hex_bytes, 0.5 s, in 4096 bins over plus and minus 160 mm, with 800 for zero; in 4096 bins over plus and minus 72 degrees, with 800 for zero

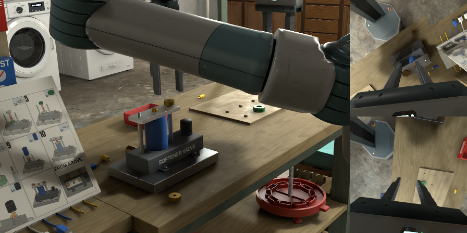R 287 299 1415, 0 100 1, -73 0 68, 56. L -29 313 1124, 1 100 0, -92 1 -39, 46. Base. Camera 538, -1 32 95, 100 4 0

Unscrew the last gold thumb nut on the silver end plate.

7FA8008018008008008FB6A17BD8A380A80495FA41800800800
